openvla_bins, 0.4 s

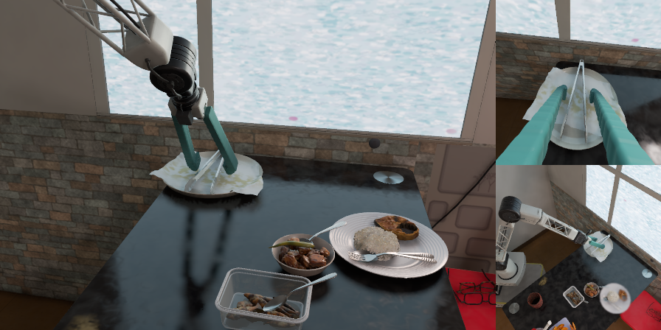R -102 -6 1293, 13 49 86, 97 10 -20, 80. Camera 1324, 1 -91 -41

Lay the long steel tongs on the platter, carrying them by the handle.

127 110 114 128 128 128 107
